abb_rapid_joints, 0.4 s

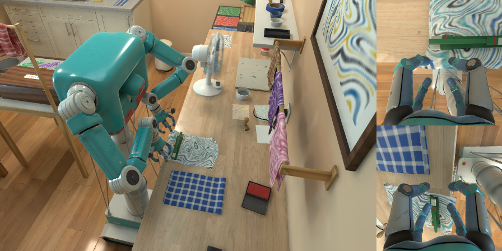R joints 36 29 -78 125 25 -98 -42, 264 -98 986, 26 1 -96, -69 71 -18, 49, tips 0 -31 123, 31 0 123, 0 31 123, -32 0 123. L joints 52 27 -109 129 -164 96 80, 228 121 967, 43 1 -90, 65 -70 30, 49, tips 0 32 123, 32 0 123, 0 -31 123, -31 0 123. Torso joints 680. Base. Camera 582 -909 2011, -16 71 -69, 98 22 -1
T_ROB_R: MoveAbsJ [35.8,29.1,-78.3,125.3,24.7,-98.5,-41.6], vmax, fine, tool0;
T_ROB_R: g_MoveTo 49.5;
T_ROB_R: Set_thumb [0.0,-31.4,123.4];
T_ROB_R: Set_index [31.4,0.0,123.0];
T_ROB_R: Set_middle [0.0,31.4,122.9];
T_ROB_R: Set_ring [-31.5,0.0,123.5];
T_ROB_L: MoveAbsJ [52.4,26.9,-108.5,129.1,-163.8,96.4,79.6], vmax, fine, tool0;
T_ROB_L: g_MoveTo 49.5;
T_ROB_L: Set_thumb [0.0,31.6,123.0];
T_ROB_L: Set_index [31.7,0.0,123.0];
T_ROB_L: Set_middle [0.0,-31.3,122.9];
T_ROB_L: Set_ring [-31.4,0.0,122.9];
Set_torso [680.2];
Set_base [0.0,0.0,0.0];

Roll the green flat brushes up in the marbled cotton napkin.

T_ROB_R: MoveAbsJ [35.8,29.2,-78.2,125.4,24.8,-98.4,-41.7], vmax, fine, tool0;
T_ROB_R: Set_thumb [0.0,-31.5,123.4];
T_ROB_R: Set_index [31.5,0.0,122.9];
T_ROB_R: Set_middle [0.0,31.5,122.9];
T_ROB_R: Set_ring [-31.6,0.0,123.4];
T_ROB_L: MoveAbsJ [59.9,22.1,-118.2,129.1,-163.0,96.3,91.5], vmax, fine, tool0;
T_ROB_L: g_MoveTo 49.3;
T_ROB_L: Set_index [32.2,0.0,122.9];
T_ROB_L: Set_middle [0.0,-31.4,122.9];
T_ROB_L: Set_ring [-31.5,0.0,122.9];
Set_base [0.1,0.0,0.0];
